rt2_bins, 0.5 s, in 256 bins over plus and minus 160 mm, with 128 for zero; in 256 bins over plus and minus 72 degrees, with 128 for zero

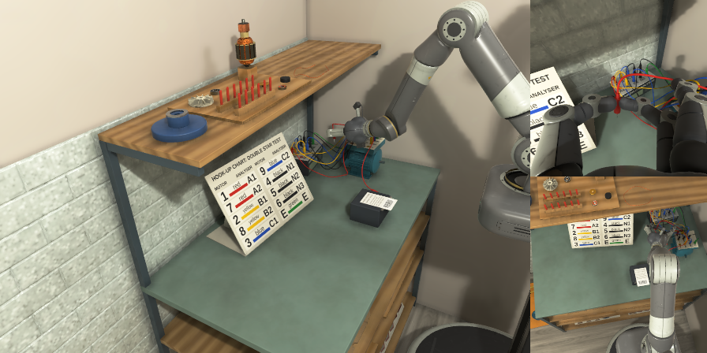R 722 -193 245, 87 -31 -38, -42 -88 -24, 3, tips 0 -15 157, 30 95 176, 0 11 159, -30 95 176. Base. Camera 160 1200 910, 47 -73 -49, -86 -51 -6

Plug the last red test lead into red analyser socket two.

0 207 108 109 101 107 115 255 128 130 128 128 127 128 128 126 127 128 128 128 128 128 128
